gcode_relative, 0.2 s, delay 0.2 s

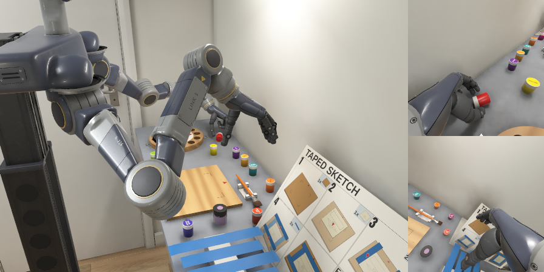R 474 -256 304, 0 0 -100, 100 -1 0, 96, tips 15 -12 123, 21 106 124, 4 106 125, -13 107 122, -28 104 102. L 589 386 28, -18 -46 -87, -93 36 0, 39, tips 15 -20 125, 23 -74 125, 6 -74 125, -10 -40 66, -21 -39 60. Base. Camera 188 -998 673, 21 89 -41, 97 -24 -2

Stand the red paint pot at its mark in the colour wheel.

T2 G91 G1 X0.2 Y-0.1 Z-0.4 A0.0 B0.0 C0.0 S25.6
T2 M100 (thumb) 0.1 -2.6 0.0
T2 M100 (index) 0.0 2.9 0.0
T2 M100 (middle) 0.0 1.9 0.0
